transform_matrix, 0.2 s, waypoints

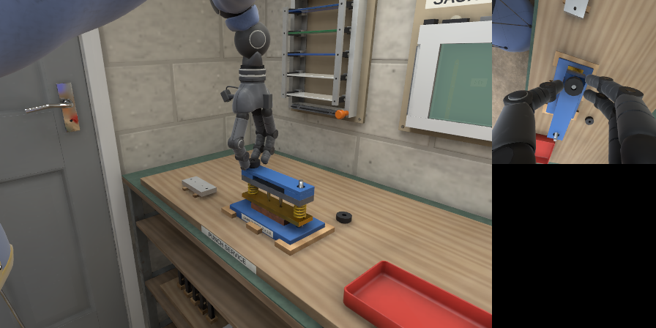R 695 147 922, -1 0 -100, 83 56 -1, 37, tips 0 -31 177, 15 29 178, -15 29 178. Camera 450 -556 1170, 29 90 -34, 95 -32 -2
matrix: -0.563 0.826 -0.010 0.695 0.826 0.563 0.000 0.147 0.006 -0.008 -1.000 0.922; gripper: 0.037; thumb: 0.000 -0.031 0.177; index: 0.015 0.029 0.178; middle: -0.015 0.029 0.178

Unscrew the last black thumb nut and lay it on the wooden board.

matrix: -0.566 0.824 -0.010 0.695 0.824 0.566 0.000 0.147 0.006 -0.008 -1.000 0.922; gripper: 0.028; thumb: 0.000 -0.025 0.177; index: 0.015 0.024 0.178; middle: -0.015 0.024 0.178
